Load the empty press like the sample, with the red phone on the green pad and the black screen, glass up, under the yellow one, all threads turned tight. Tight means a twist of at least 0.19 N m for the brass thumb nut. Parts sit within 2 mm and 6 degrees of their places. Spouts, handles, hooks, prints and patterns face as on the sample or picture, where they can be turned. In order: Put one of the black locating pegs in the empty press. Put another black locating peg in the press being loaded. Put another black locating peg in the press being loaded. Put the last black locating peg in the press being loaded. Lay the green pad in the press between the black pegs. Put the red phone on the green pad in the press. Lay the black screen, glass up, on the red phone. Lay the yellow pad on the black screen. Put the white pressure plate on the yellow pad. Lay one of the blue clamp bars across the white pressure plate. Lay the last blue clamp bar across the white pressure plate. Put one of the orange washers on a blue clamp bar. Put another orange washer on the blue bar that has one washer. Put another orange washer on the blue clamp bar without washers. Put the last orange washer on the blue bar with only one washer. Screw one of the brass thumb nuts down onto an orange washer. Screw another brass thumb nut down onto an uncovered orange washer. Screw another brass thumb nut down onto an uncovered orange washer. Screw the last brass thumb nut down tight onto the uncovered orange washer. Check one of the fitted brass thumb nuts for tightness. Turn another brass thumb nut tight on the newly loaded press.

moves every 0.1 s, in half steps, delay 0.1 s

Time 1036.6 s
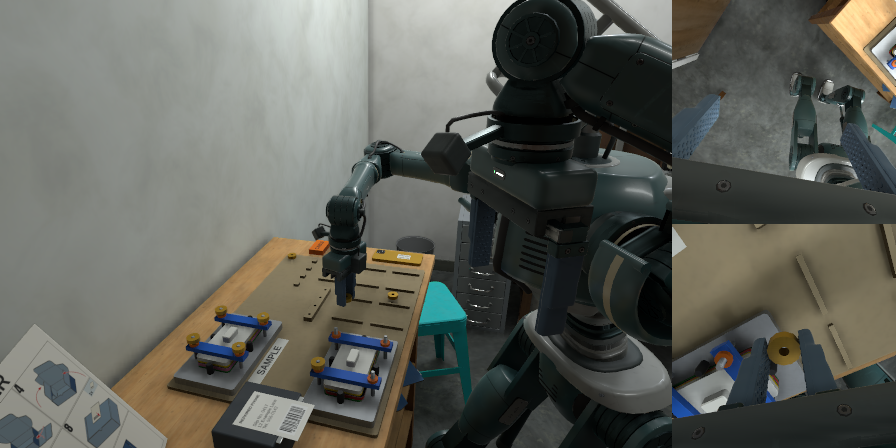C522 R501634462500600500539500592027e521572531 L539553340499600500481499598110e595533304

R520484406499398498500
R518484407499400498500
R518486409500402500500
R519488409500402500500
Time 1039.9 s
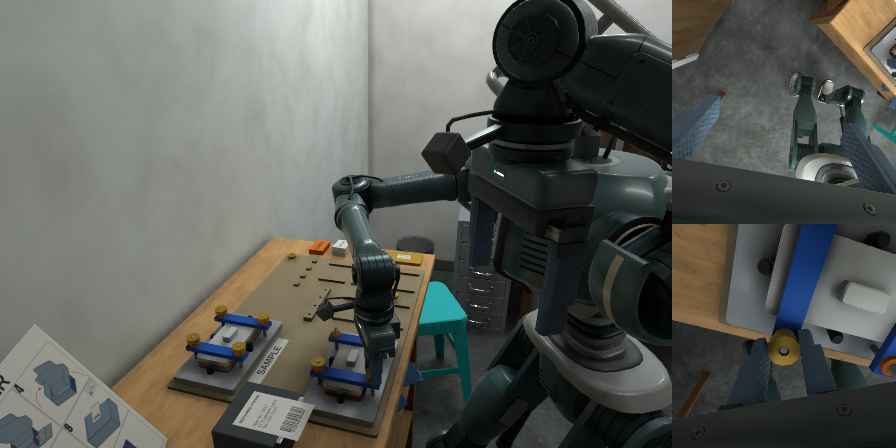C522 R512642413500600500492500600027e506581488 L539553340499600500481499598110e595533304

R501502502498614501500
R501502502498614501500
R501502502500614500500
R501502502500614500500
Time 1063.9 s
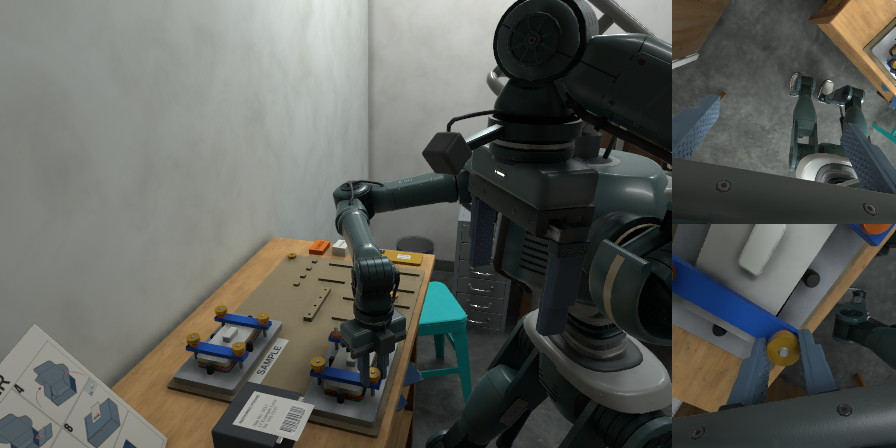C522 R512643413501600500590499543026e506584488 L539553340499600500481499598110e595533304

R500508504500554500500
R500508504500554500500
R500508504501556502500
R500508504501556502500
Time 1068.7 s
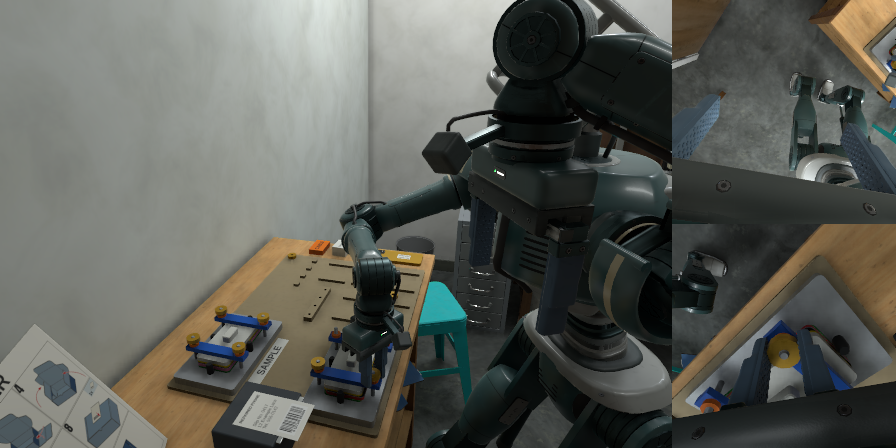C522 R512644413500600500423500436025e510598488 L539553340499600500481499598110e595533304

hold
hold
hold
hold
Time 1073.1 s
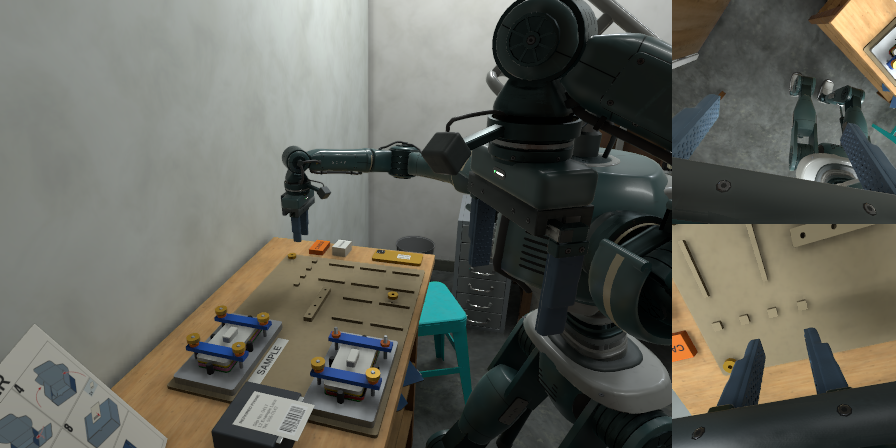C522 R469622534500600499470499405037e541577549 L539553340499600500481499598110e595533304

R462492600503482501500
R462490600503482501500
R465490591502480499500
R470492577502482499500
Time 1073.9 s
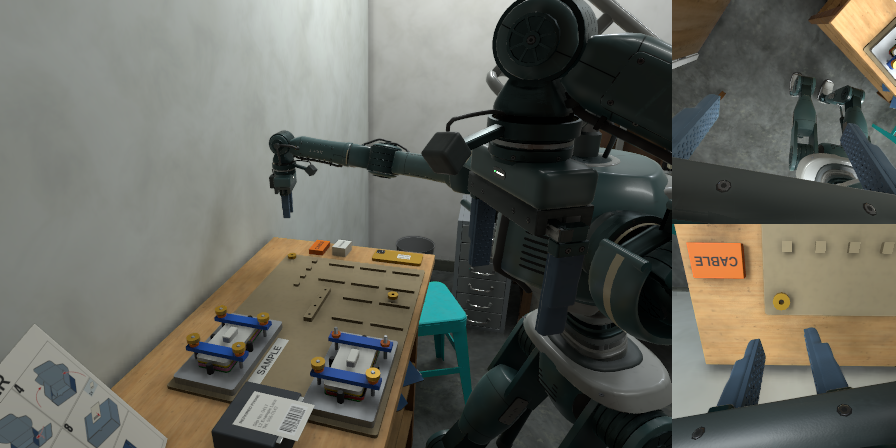C522 R458619564500600498494498400037e528573539 L539553340499600500481499598110e595533304

hold
hold
R500502500
R500510500e501504502 L500508500e500508500
R500522500e500518500 L500524500e500524500
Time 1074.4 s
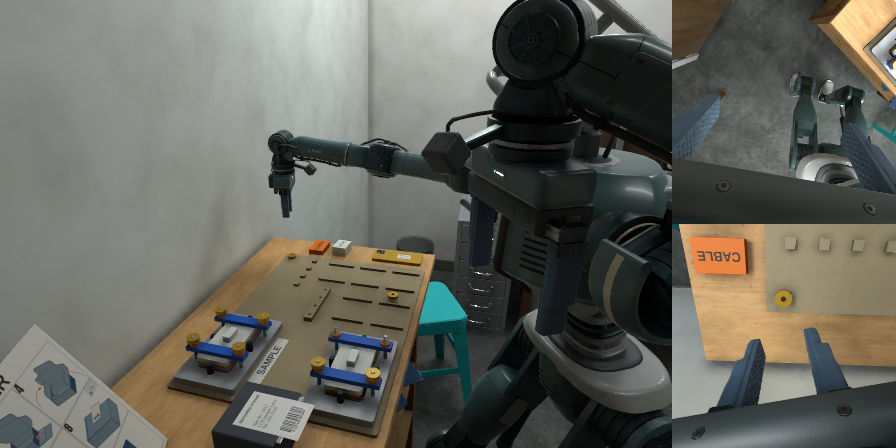C522 R458619564500600499495499400037e527573538 L539553340499600500481499598110e595533304

R500536500e500536500 L500538500e500538500
R500548500e500546500 L500550500e501546497
R500552500e501544502 L500552500e501546497
R501546497e500542500 L500546500e500544500
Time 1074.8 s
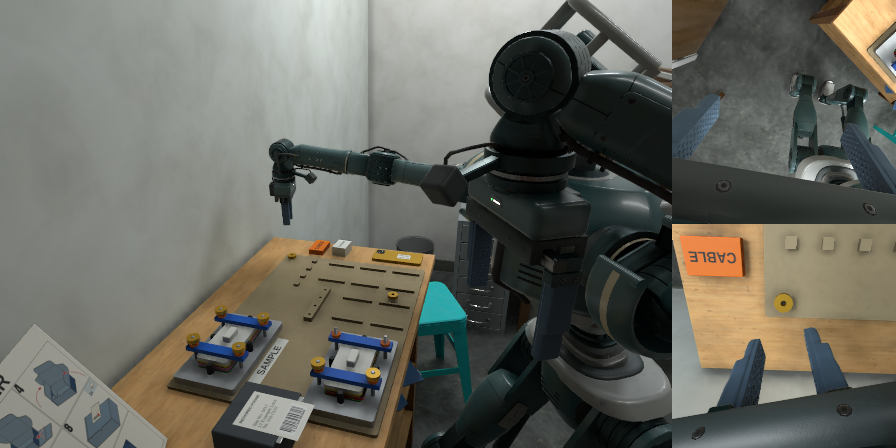C522 R458628565500600499495499400037e528582538 L539562340499600500481500598110e595543303

R500544500e500544500 L500544500e500544500
R500542500e500544500 L500542500e500542500
R500542500e500542500 L500540500e500540500
R500538500e500538500 L500538500e500540500
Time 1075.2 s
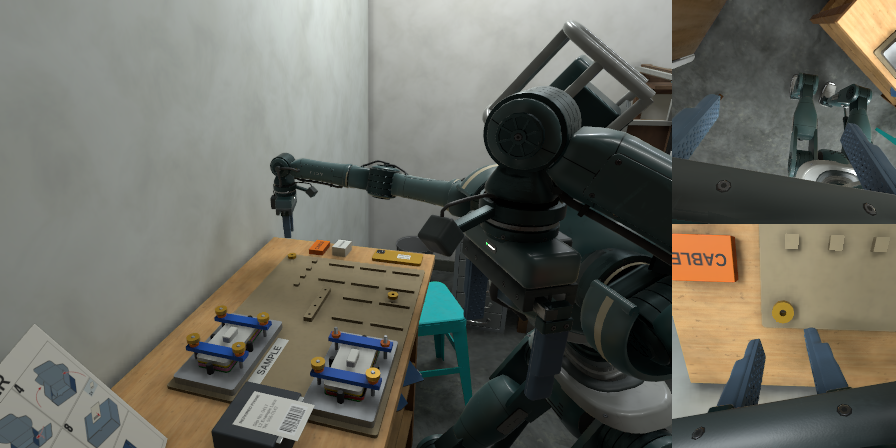C522 R458637564500600499495499400037e528589538 L539571340499600500481500598110e595550303

R500536500e499538498 L500534500e499538503
R500524500e499532498 L500524500e498532505
hold
hold
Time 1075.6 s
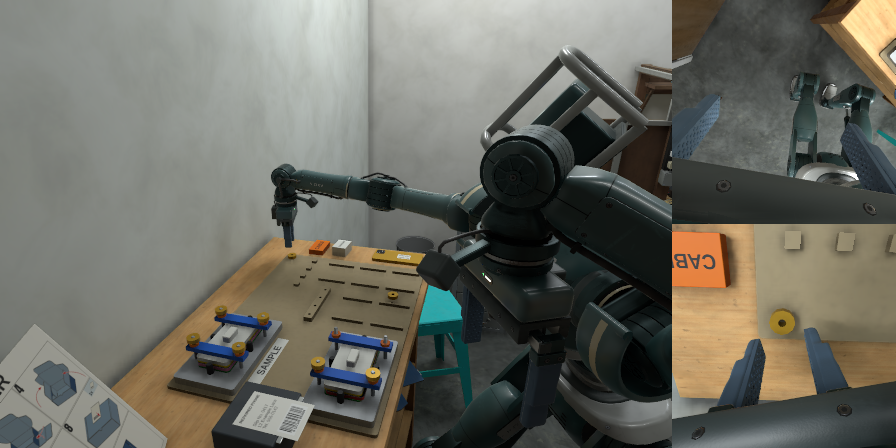C522 R458644564500600499495499400037e528598538 L539578340499600500481499598110e595558304

hold
hold
hold
R503520501500494500500
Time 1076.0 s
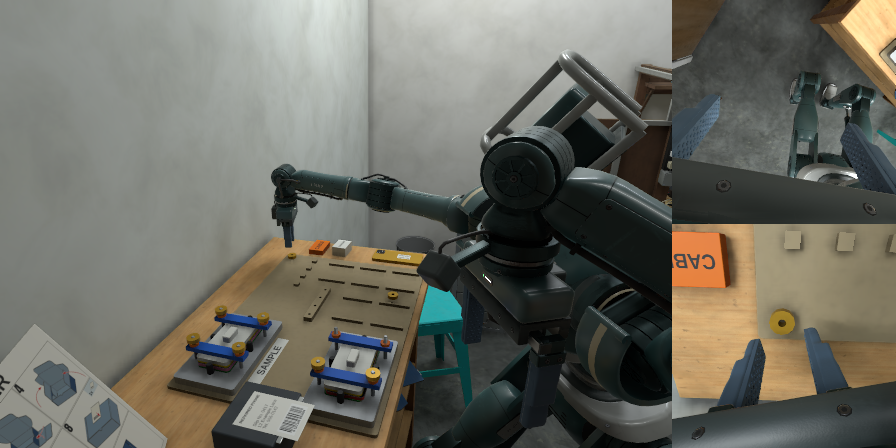C522 R458644564500600499495499400037e528597538 L539578340499600500481499598110e595558304

R505540502499488498500
R504550502499486498500
R500548500500488500500
R502540499
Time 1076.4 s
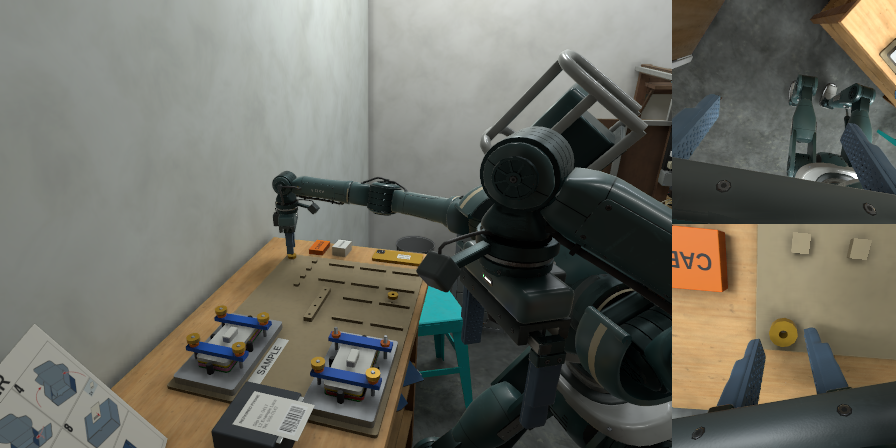C522 R458651565501600499502499400037e528600539 L539578340499600500481499598110e595558304

R502530499
R500516500
hold
hold
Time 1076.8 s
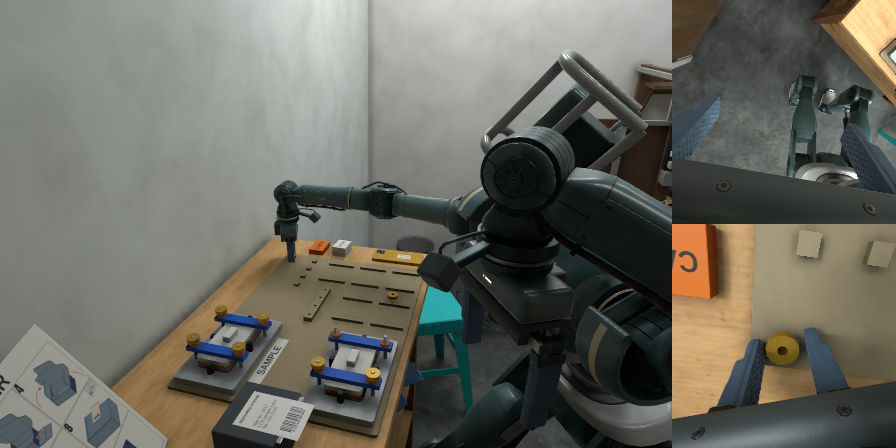C522 R459657565500600499504499400037e529603539 L539578340499600500481499598110e595558304

hold
R500504500
R500502500500500500487
hold
R498500501
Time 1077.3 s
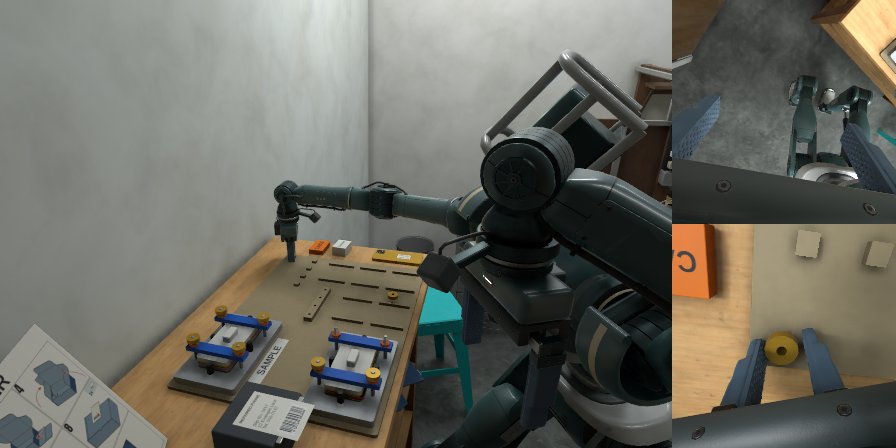C522 R458657564500600499504499400029e529603539 L539578340499600500481499598110e595558304

hold
R499498498
R504486491502494499500
R509474479500484500500
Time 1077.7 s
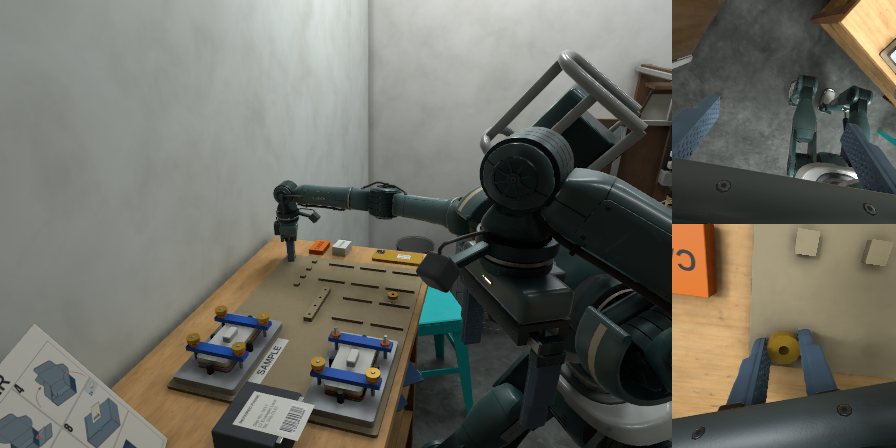C522 R458656564500600499505499400026e529603539 L539578340499600500481499598110e595558304

R515468457500464500500
R519468436499442498500
R524470420499422498500
R526470412499410498500
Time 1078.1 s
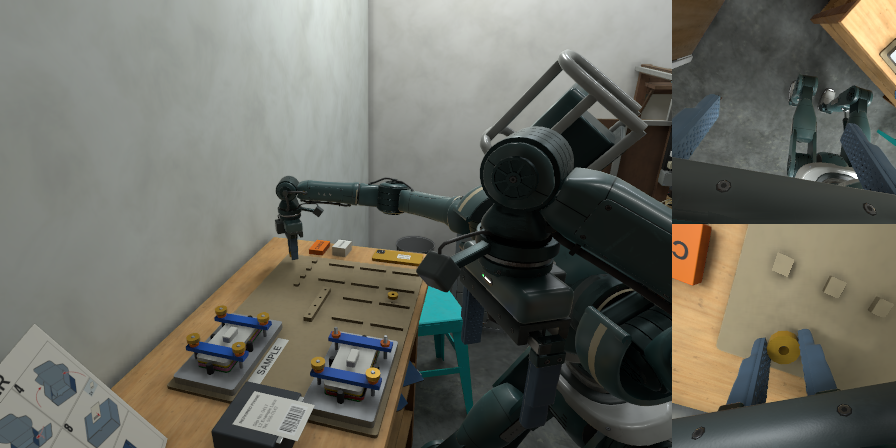C522 R462650554500600500537500407026e535602544 L539578340499600500481499598110e595558304

R527472409499406498500
R528474411499406498500
R528476411496406498500
R527476409496404498500
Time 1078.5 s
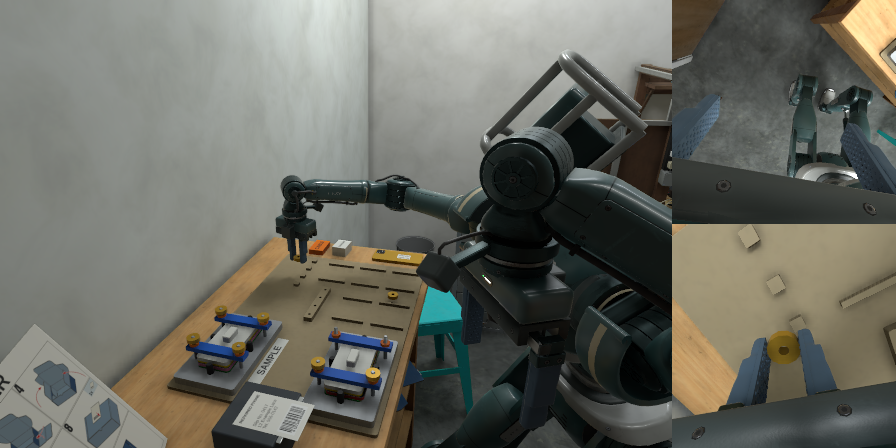C522 R468644535500600501588500452026e540600548 L539578340499600500481499598110e595558304

R527476406499404498500
R527478409499406498500
R526478407497404499500
R527478406497404499500
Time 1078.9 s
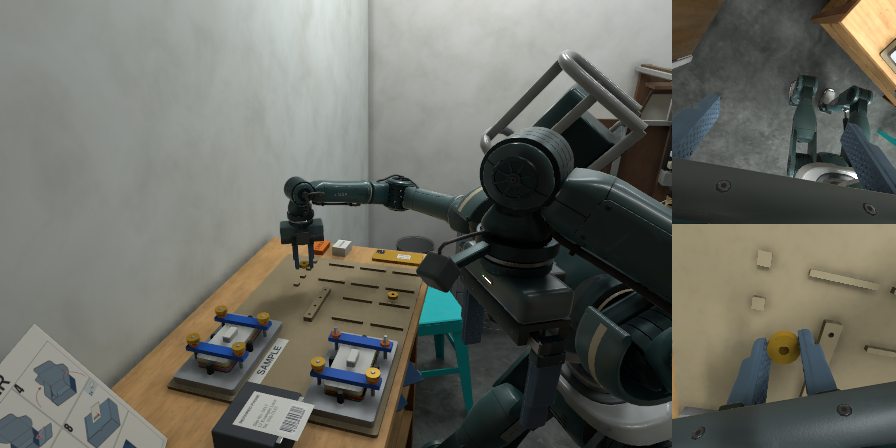C522 R474639515500600500598500521026e539600548 L539578340499600500481500598110e595558304

R527480409499408498500
R527480409499408498500
R528482408499406498500
R528482411500406500500e468496472
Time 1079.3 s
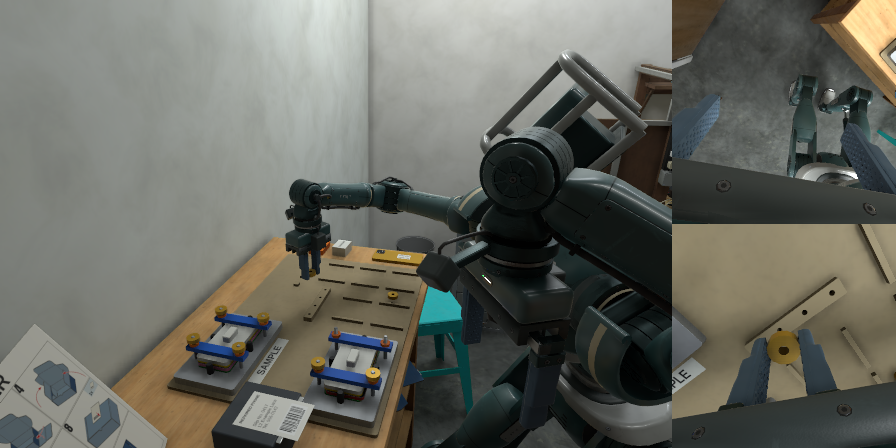C522 R479634495500600500561500579026e534600544 L539578340499600500481500598110e595558304

R528482408498404501500e462482466
R528484408499406498500e460476463
R527484409499406498500e461474460
R527484409499406498500e460474454
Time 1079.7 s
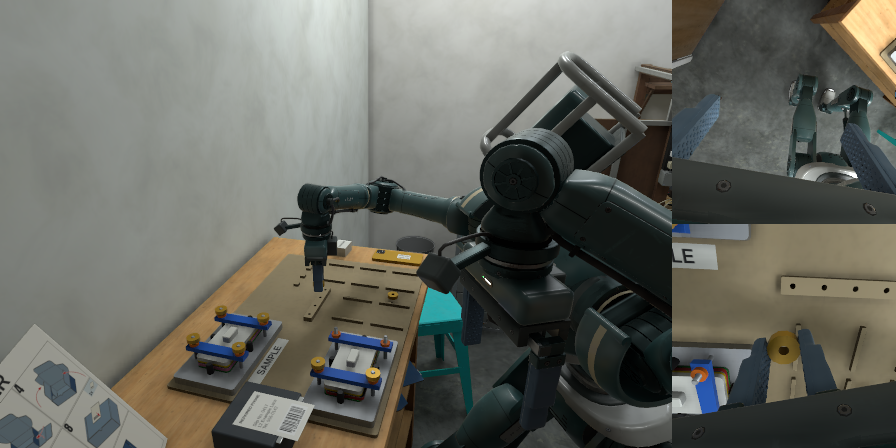C522 R485631476500600500495500600026e526598537 L539578340499600500481499598110e595558304

R528488408499406498500e460474449 Le503496498
R528492411499408498500e462476446
R525496422500414500500e468488452
R521500435500426500500e472494451
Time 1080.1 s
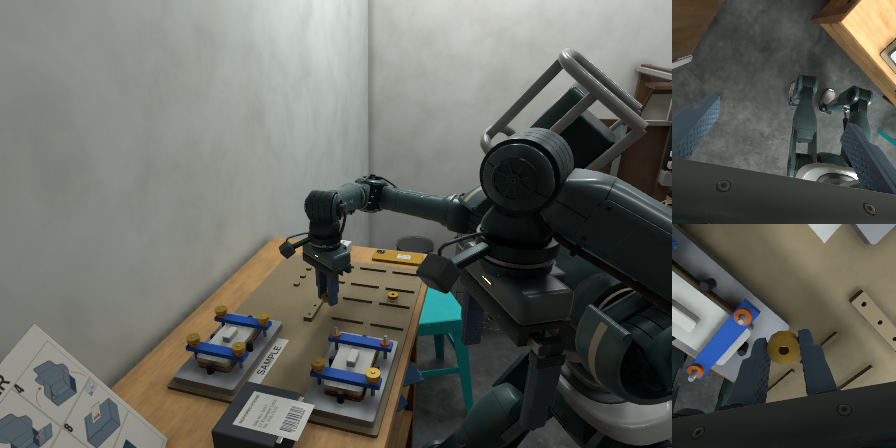C522 R491628456501600500432500573026e518592526 L539578340499600500481499598110e595557304

R516508454499452498500
R509512472499474498500
R502508487498488501500
R501504497
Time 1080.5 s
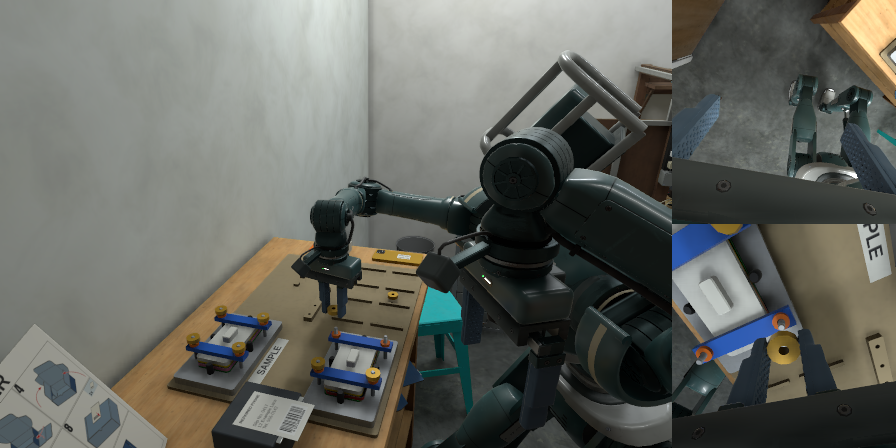C522 R494630447500600500412501547026e513592518 L539578340499600500481499598110e595558304

hold
hold
R503522501
R505542504
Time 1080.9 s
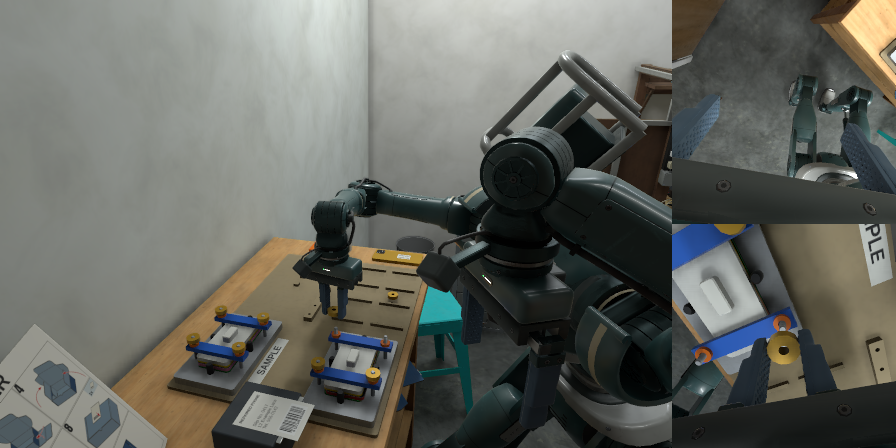C522 R494631447500600499412500547026e513592518 L539578340499600500481499598110e595558304

R504544502
R501536502
R500530500
R501524502
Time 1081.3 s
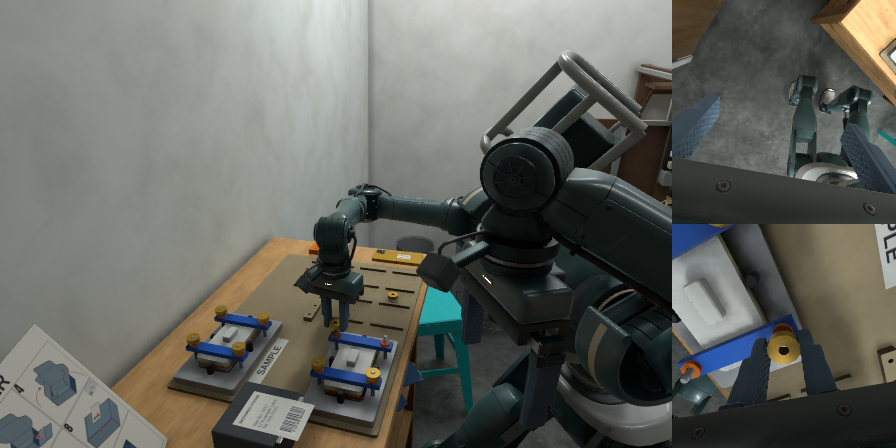C522 R495640448500600499412501547026e514597520 L539578340499600500481499598110e595558304

R500512500
hold
hold
R501504502501546497500
R501504502501594497500
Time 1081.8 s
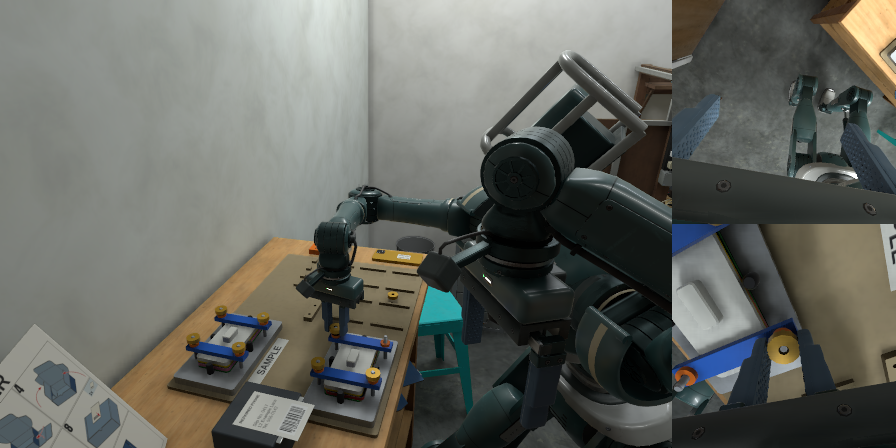C522 R495641448500600499412500547025e514598520 L539578340499600500481499598110e595558304

R500504500500612500500
R500504500500612500500
R501504502500614500500e501494502
R501504502502614499500
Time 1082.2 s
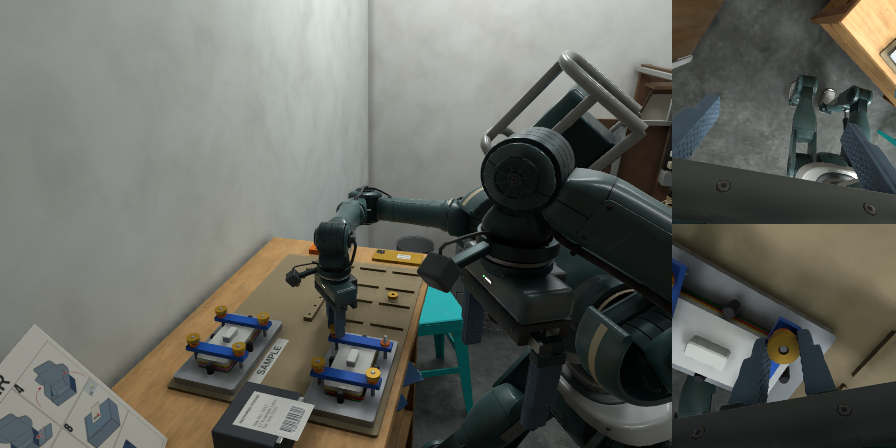C522 R495641448501600499477501597025e514597520 L539578340499600500481499598110e595558304

R499504503502614499500
R499504503500612500500
R499504503500614500500
R499504503502614499500
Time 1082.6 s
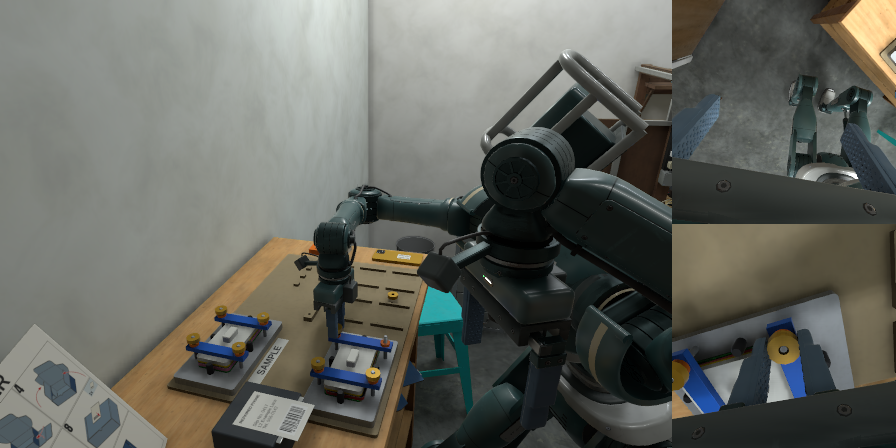C522 R495641448500600499556501583025e514597520 L539578340499600500481499598110e595558304

R499504503502614499500
R500504504500614500500
R500504504500614500500e502496503
R502504503502616499500
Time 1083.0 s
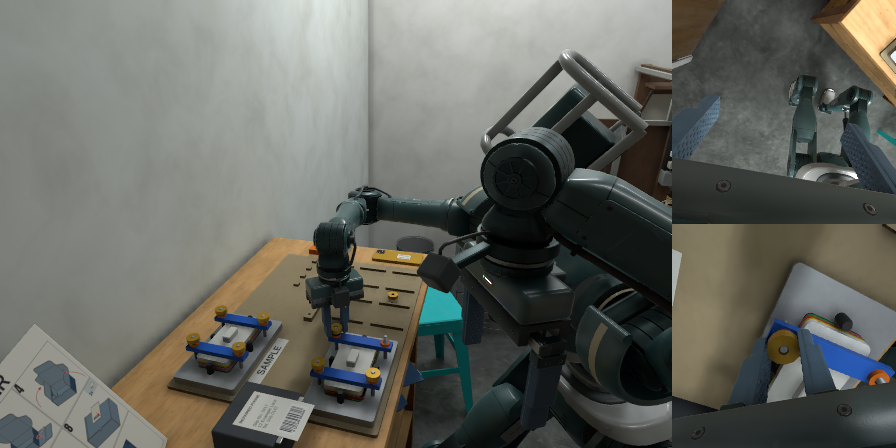C522 R495642447500600499599500515025e514597520 L539578340499600500481499598110e595557304

R502504503502614499500
R502504503502612499500
R502504503502612499500
R502504503502614499500e500498500
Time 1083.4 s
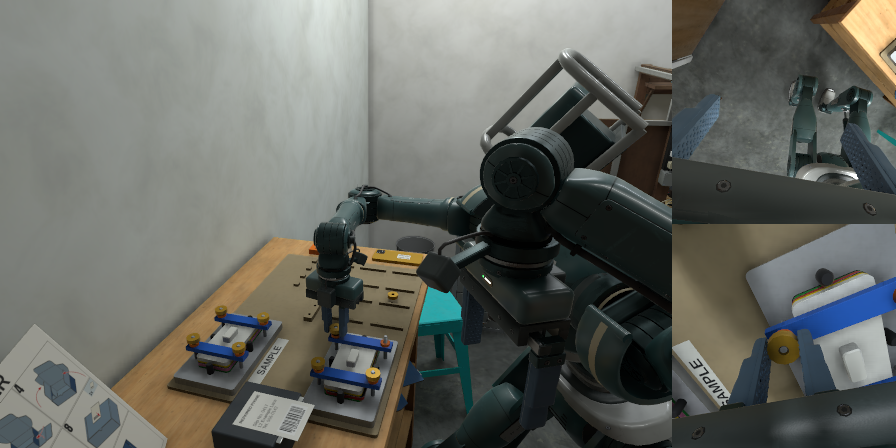C522 R494642448500600499577499437025e514598520 L539578340499600500481499598110e595557304

R502504503501614497500
R504504502501616497500
R504504502502614499500
R504504502502614499500e500496500
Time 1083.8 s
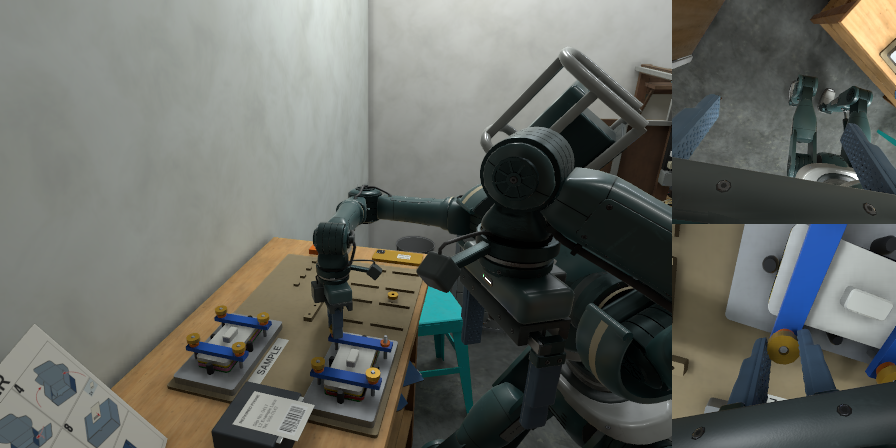C522 R494642448500600499515499401025e514597520 L539578340499600500481499598110e595557303

R504504502502614499500
R504504502502614499500
R503504501500614500500
R503504501500612500500e500498500
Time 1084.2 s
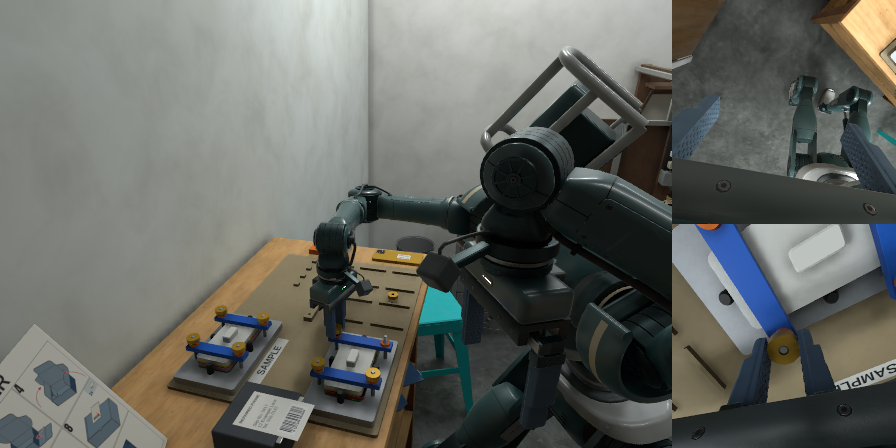C522 R494642448500600499437500422025e514597520 L539578340499600500481499598110e595557303

R503504501501614497500
R503504501501606497500
R503504501500566500500
R503504501500526500500
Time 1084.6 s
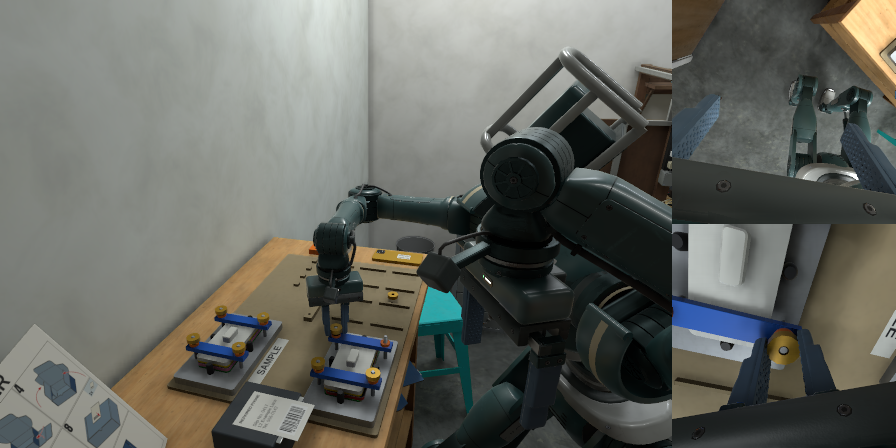C522 R495642448500600499400500491025e514597520 L539578340499600500481499598110e595557303

hold
hold
hold
R503502501501456497510
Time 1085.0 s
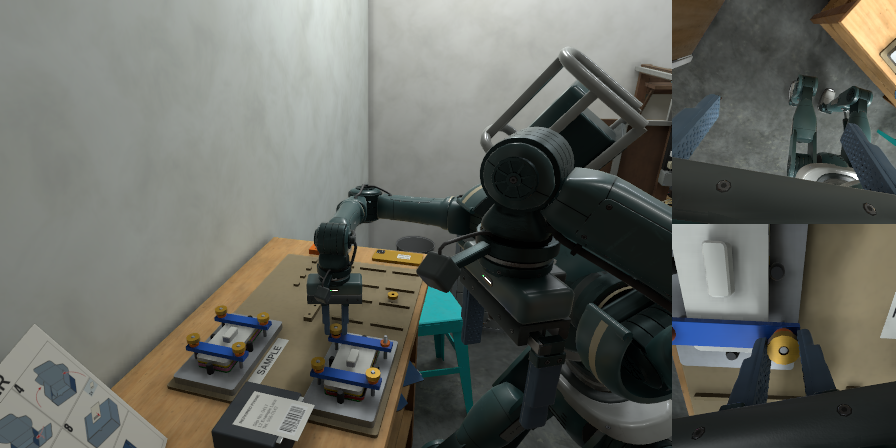C522 R495642448500600499400500503025e514597520 L539578340499600500481499598110e595557303

R503500501501412497500
R500500500500394500500
R500500500500394500500
R500500500500394500500
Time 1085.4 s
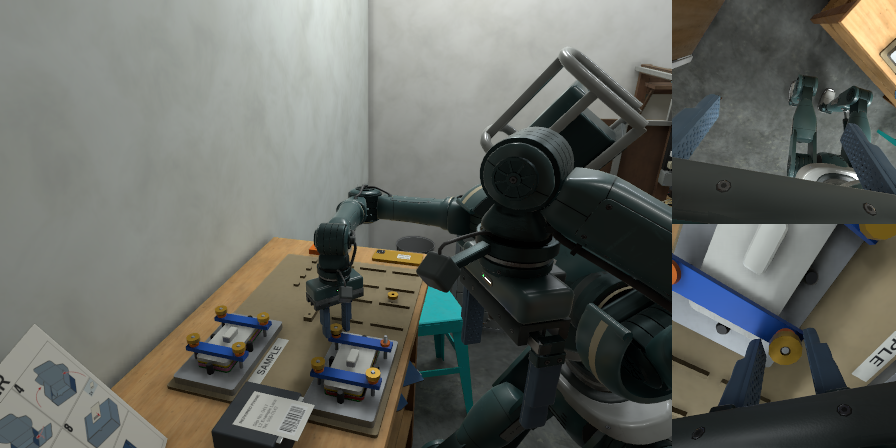C522 R495642448500600500417500445035e514597520 L539578340499600500481499598110e595557303

R500498500500394500500e499494498
R500498500500392500500
R500500500499392498500
R498500501499394498500
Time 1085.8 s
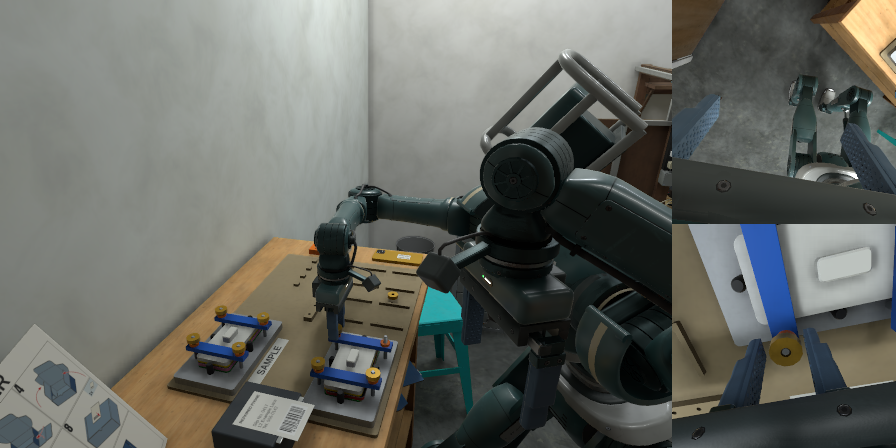C522 R495642448501600499490500401035e514597520 L539578340499600500481499598110e595558304

R500500500500392500500
R500500500500394500500
R500500500500394500500
R500500500500394500500
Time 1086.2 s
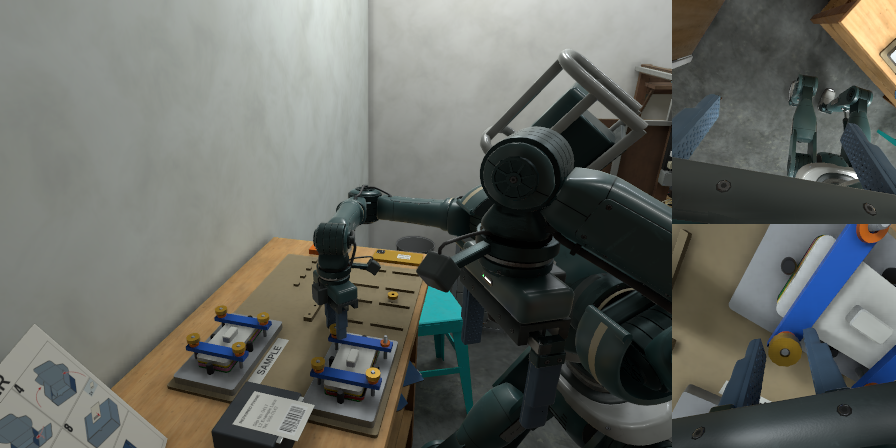C522 R495642448501600500564499423035e514597520 L539578340499600500481499598110e595557304

R500500500500392500500
R500500500499392498500e500498500
R500500500499392498500
R500500500498394501500
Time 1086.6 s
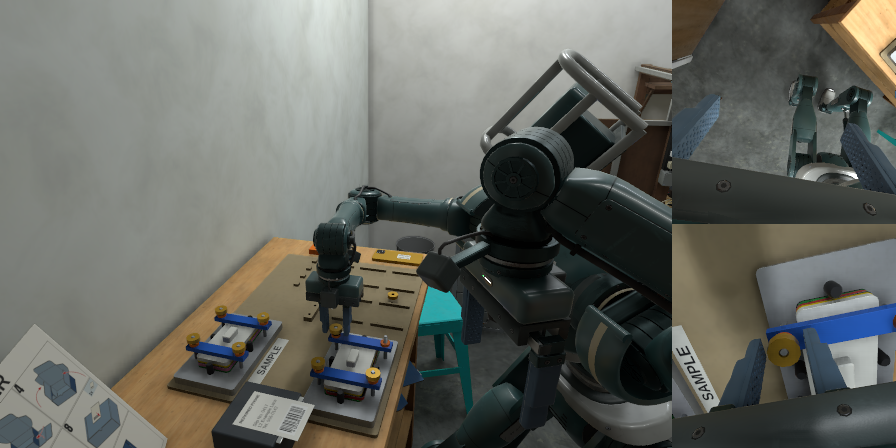C522 R495642448501600500598499482035e514598520 L539578340499600500481499598110e595558304

R500500500498394501500
R500500500500392500500
R500500500502394499500
R500500500500394500500
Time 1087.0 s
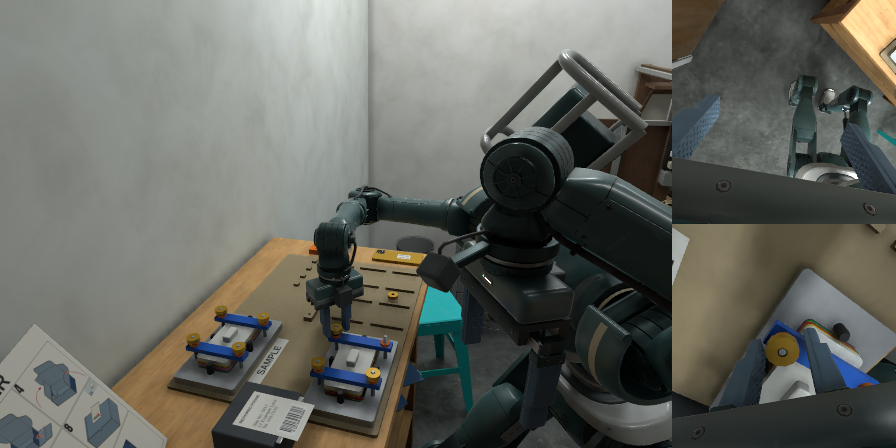C522 R495642448501600500577500564035e514598520 L539578340499600500481499598110e595558304

R500500500499392498500e500494500
R500502500500392500500
R499500498500392500500
R500500500500392500500
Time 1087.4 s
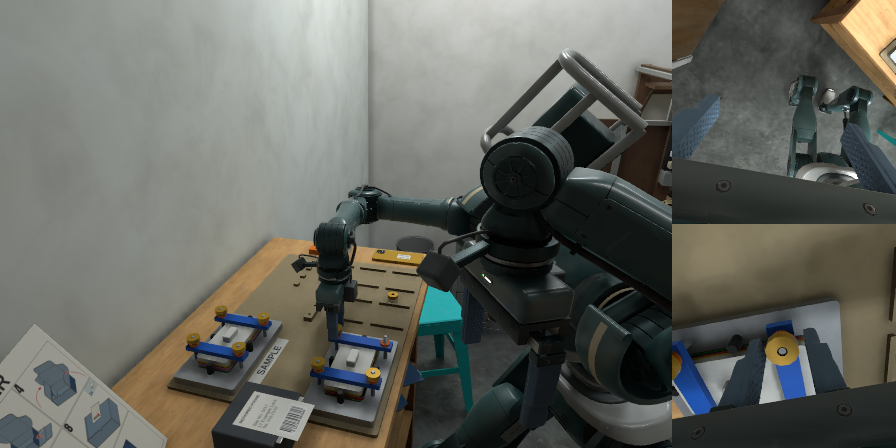C522 R495642448500600500517500599035e514597520 L539578340499600500481499598110e595557304

R500500500500394500500
R500500500500394500500
R500500500500394500500
R500500500500394500500
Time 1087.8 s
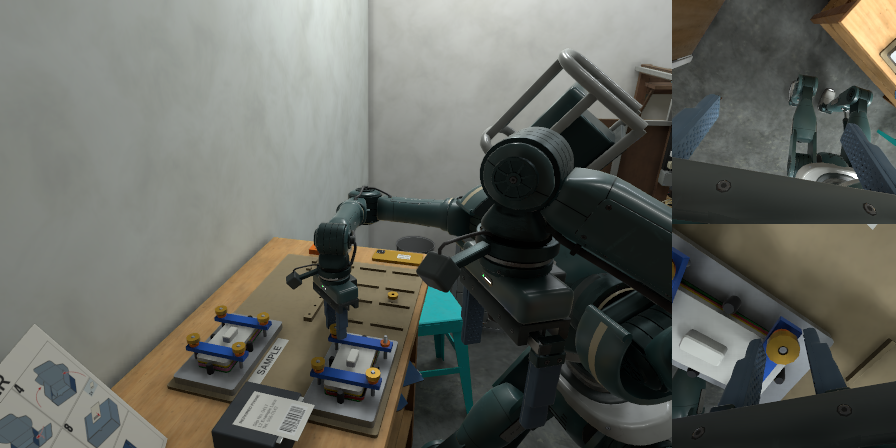C522 R495642448500600499442501581035e514598520 L539578340499600500481499598110e595557304

R500500500500400500487
R500500500500438500500
R500500500500484500500
R500500500500540500500
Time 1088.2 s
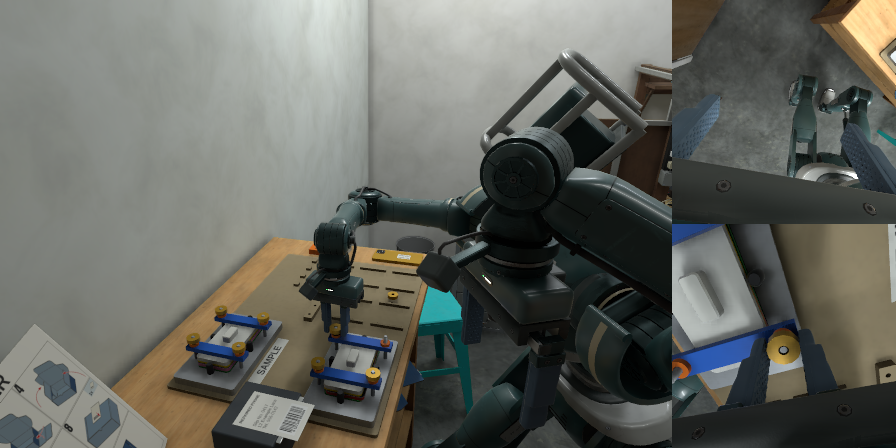C522 R495642448500600499407501538027e514598520 L539578340499600500481499598110e595557304

R500500500500584500500
R500500500500604500500e499492498
R500500500500608500500
R500500500500608500500
